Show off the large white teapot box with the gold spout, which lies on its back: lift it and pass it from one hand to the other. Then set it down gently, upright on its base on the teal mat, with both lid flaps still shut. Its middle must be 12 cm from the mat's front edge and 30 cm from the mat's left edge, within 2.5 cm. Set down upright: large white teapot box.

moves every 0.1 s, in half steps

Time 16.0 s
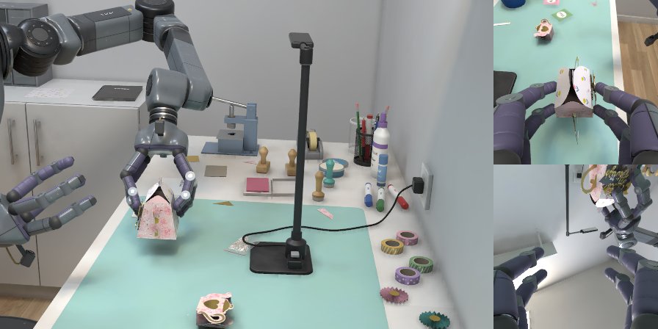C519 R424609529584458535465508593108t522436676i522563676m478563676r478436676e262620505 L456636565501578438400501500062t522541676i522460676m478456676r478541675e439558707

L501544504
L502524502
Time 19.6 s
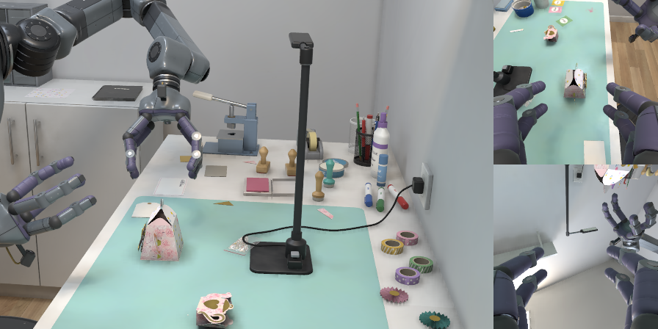C519 R424609529584458535465508593108t522436676i522563676m478563676r478436676e262619505 L457620582501577436400502501105t522562676i522438676m478438676r478562676e419543720

L500500500
hold
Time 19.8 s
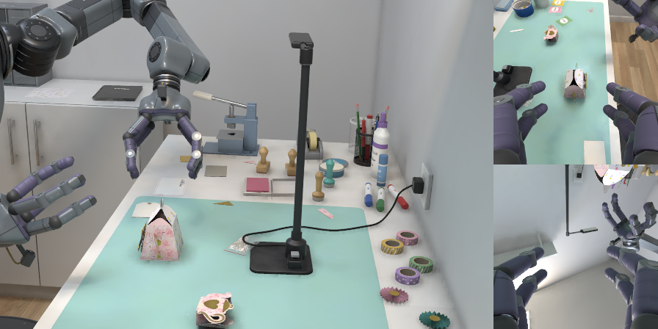C519 R424609529584458535465508593108t522436676i522563676m478563676r478436676e262619505 L457620582501577436400502501105t522562676i522438676m478438676r478562676e419543720

hold
hold
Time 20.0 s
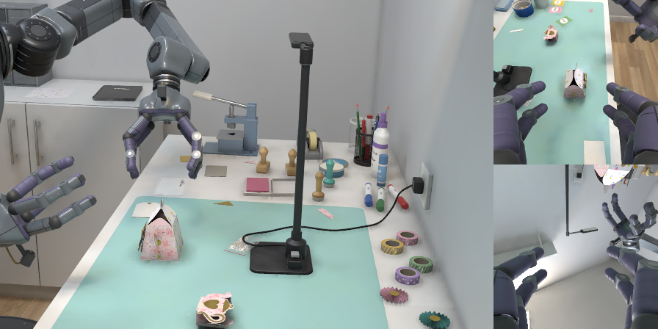C519 R424609529584458535465508593108t522436676i522563676m478563676r478436676e262619505 L457620582501577436400502501105t522562676i522438676m478438676r478562676e419543720

hold
hold
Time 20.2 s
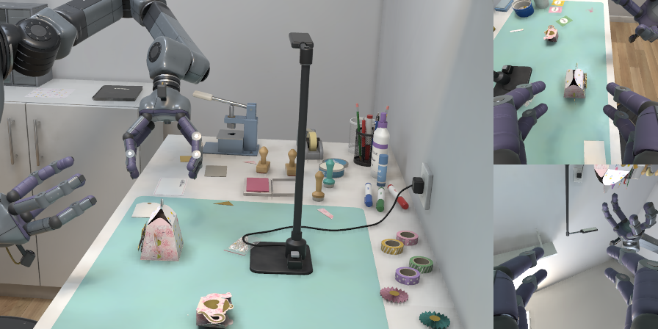C519 R424609529584458535465508593108t522436676i522563676m478563676r478436676e262619505 L457620582501577436400502501105t522562676i522438676m478438676r478562676e419543720

hold
hold
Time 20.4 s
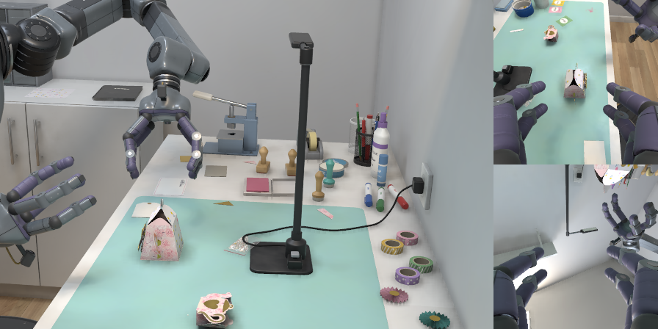C519 R424609529584458535465508593108t522436676i522563676m478563676r478436676e262619505 L457620582501577436400502501105t522562676i522438676m478438676r478562676e419543720

done
